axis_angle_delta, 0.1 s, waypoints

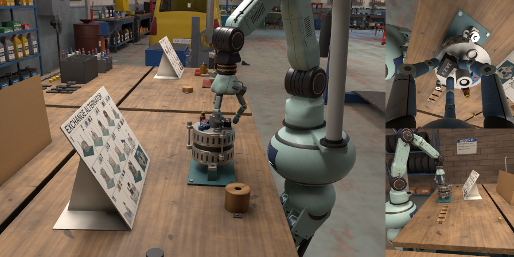R 299 275 179, -2 -2 -100, 100 -1 -2, 42, tips 0 -32 146, 23 15 146, -24 15 146. Base. Camera 358 1418 536, 4 -95 -32, -100 -5 3

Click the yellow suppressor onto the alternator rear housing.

position: -0.1 -0.1 0.0; gripper: 4.6; thumb: 0.0 0.1 0.0; index: 0.2 0.0 0.0; middle: -0.3 0.1 0.0
base: 0.0 0.0 0.0
